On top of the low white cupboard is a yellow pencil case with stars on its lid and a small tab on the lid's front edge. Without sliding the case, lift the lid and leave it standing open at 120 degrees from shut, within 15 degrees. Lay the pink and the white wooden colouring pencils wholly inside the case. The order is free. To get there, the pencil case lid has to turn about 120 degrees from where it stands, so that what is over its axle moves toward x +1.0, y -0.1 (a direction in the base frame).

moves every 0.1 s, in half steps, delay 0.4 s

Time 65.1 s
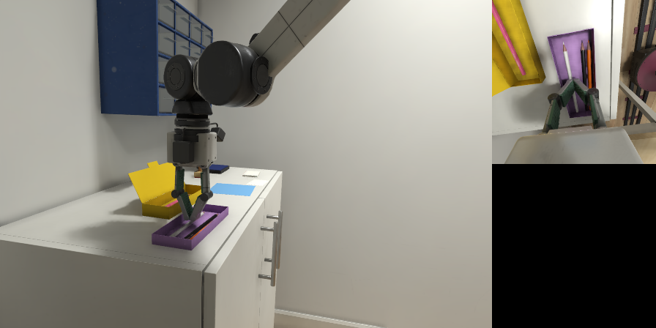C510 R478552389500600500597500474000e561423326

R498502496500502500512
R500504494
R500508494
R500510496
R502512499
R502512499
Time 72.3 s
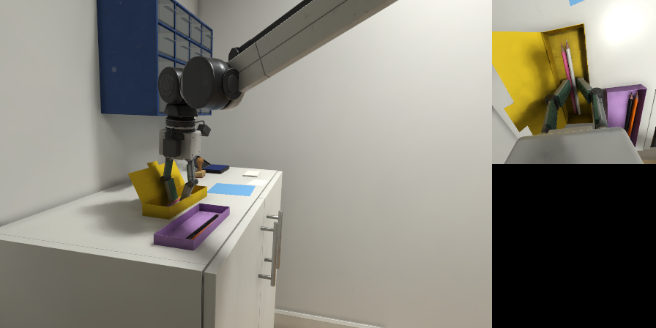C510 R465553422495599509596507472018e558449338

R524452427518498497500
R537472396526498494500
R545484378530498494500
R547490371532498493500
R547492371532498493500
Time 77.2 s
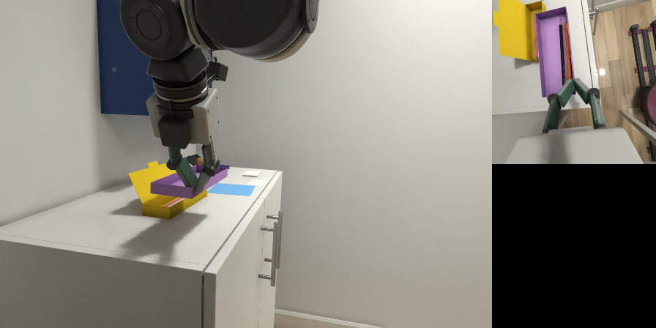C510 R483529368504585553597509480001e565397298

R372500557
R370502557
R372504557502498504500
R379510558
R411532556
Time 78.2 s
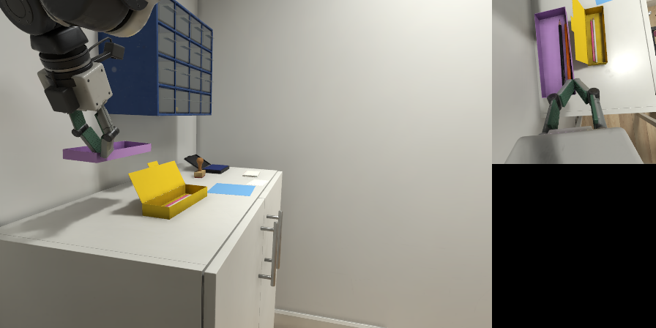C510 R437523388504585553598508480001e545431307

R512586545
R510582541
R508568529
R504552516
hold
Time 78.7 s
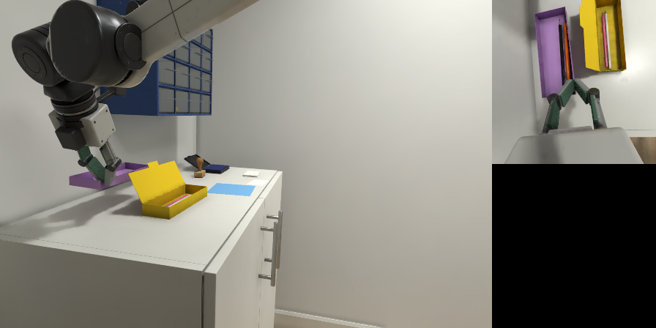C510 R435539398503584554598509481001e542447313

R500514500
hold
hold
R500502500500500500510
R500502500500500500507
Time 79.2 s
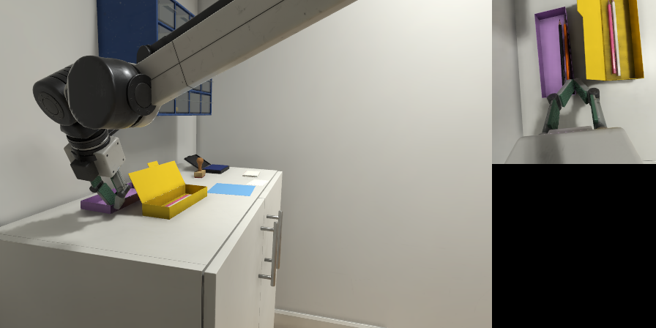C510 R437552404503584554598509481001e542458316

hold
R500500500
R500498500
R499482498
R499462492
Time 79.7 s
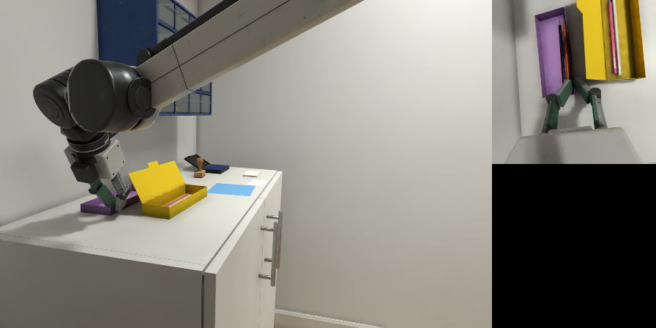C510 R437552404503584554598509481013e542459316

R495434476
R490412459
R486394445
R488386438
R501388435496498506500
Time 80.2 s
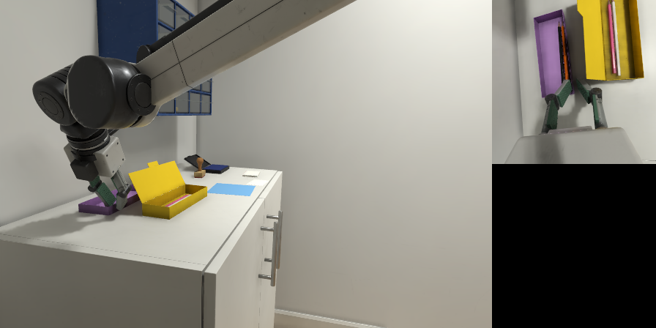C510 R436550404503584554598509481013e542457316

R517396430491496515500
R542418433484494524500
R563442437477492533500
R576462443475492538500
R581470445472492542500
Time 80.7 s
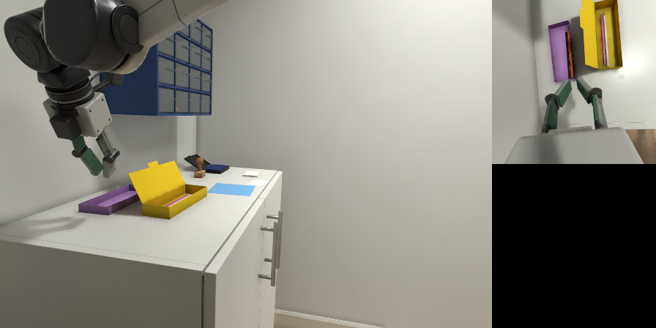C510 R434530394502585553598510481013e543440310

R584472446472492542500
R581476450473492539500
R571478456476492536500
R557482464479494528500
R536488477486496519500
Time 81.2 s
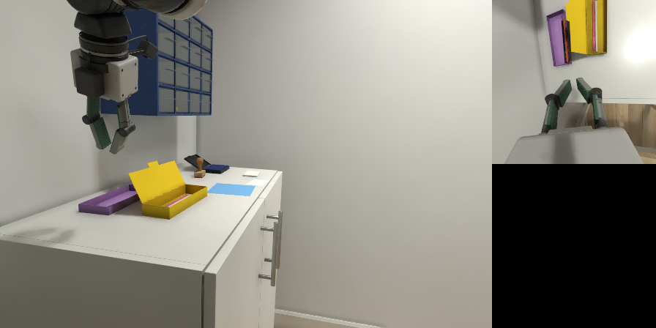C510 R446518381481589541594528483013e559408306

hold
hold
hold
hold
hold
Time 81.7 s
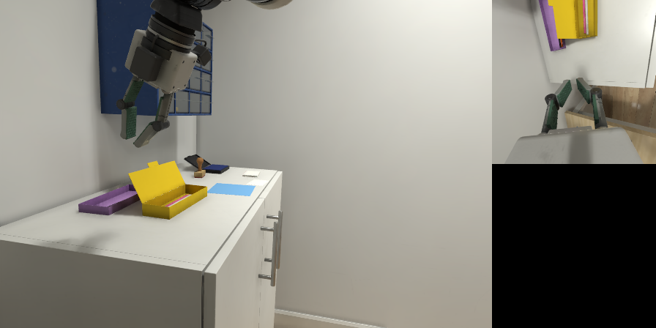C510 R459514373459587526587547482013e574392305

hold
hold
hold
hold
hold
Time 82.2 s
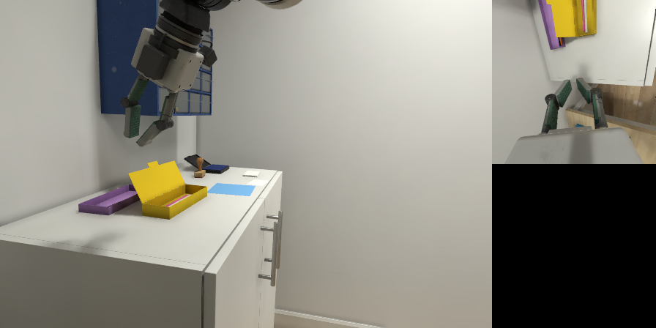C510 R460513372457587525586548481013e575391305

hold
hold
hold
hold
hold
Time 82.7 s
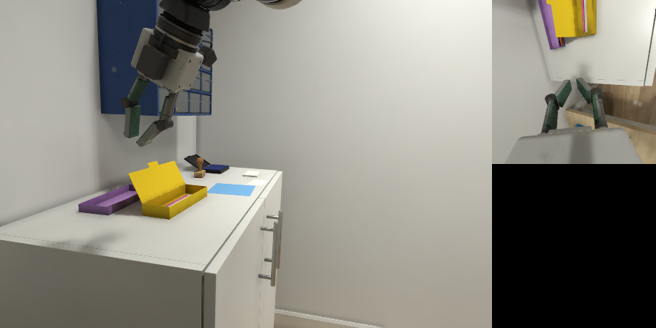C510 R460513372457587525586548481013e575391305

done
